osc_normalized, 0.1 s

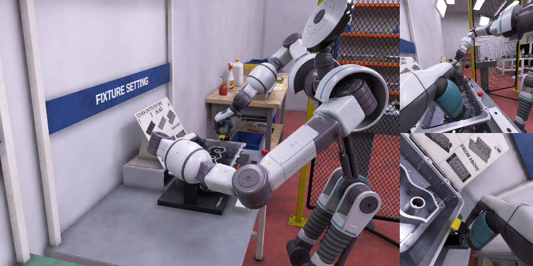R 396 -623 165, -12 -30 -95, 95 -32 -2, 14, tips 22 33 153, 23 80 155, 9 55 79. L 547 -67 237, -64 -19 -74, 26 86 -44, 51, tips 21 -22 153, 34 -93 155, 9 -93 154. Base. Camera 647 1460 832, -5 -95 -30, -100 5 1

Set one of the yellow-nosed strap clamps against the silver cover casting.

[0.000, 0.000, 0.000, 0.000, 0.000, 0.000, 0.99, 0.000, 0.000, 0.000, 0.000, 0.000, 0.000, 0.000, 0.000, 0.000, 0.000, 0.000, 0.000, 0.000, 0.000, 0.000, 0.15, 0.000, 0.000, 0.000, 0.000, 0.000, 0.000, 0.000, 0.000, 0.000, 0.000, 0.000, 0.000]
